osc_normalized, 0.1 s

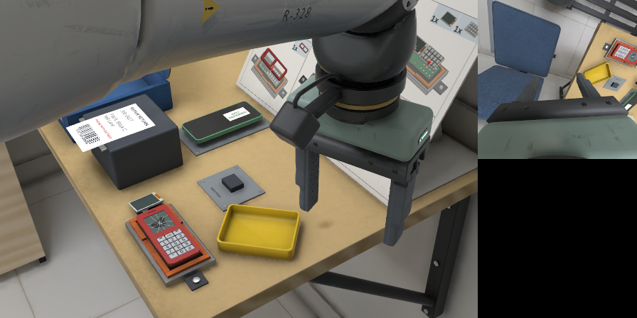R 499 134 190, 0 0 -100, -39 92 0, 76. Camera 213 -173 571, 39 69 -61, 85 -52 -5

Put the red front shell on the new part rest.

[-0.056, 0.127, -0.062, -0.001, -0.001, 0.207, -0.22]
